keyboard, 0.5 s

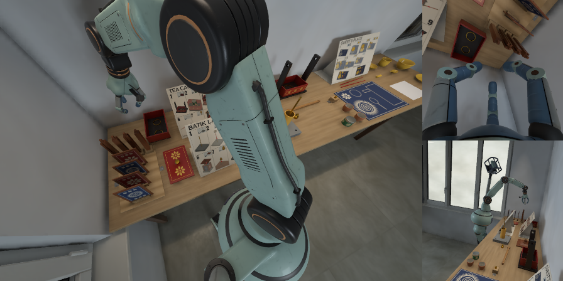R -328 407 431, -28 96 6, -90 -24 -36, 44, tips 0 -30 146, 26 15 146, -26 15 146. Base. Head -32 57. Camera 1550, 0 84 54, 100 0 0

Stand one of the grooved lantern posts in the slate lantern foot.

> a12 f82 s12 k7 q2
